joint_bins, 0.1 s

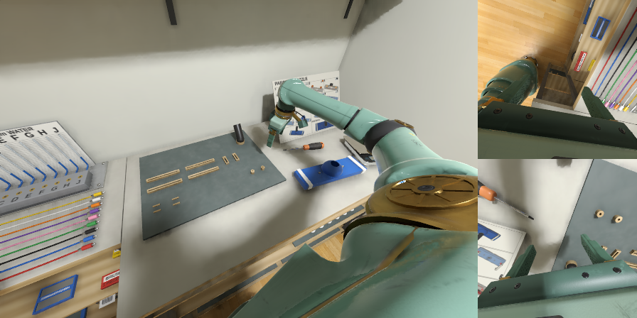R joints 53 69 -37 89 106 -109 29, 504 -506 111, 15 -4 -99, -29 95 -8, 88. L joints 102 76 -91 121 126 -110 -18, 408 355 161, 1 0 -100, 99 -15 1, 100. Torso joints 283. Base. Head -37 44. Camera 154 -49 521, 57 -43 -70, -60 -80 0

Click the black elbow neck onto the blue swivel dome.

140 112 124 114 119 125 147 205 128 128 128 128 128 128 128 233 128 128 128 128 128 128
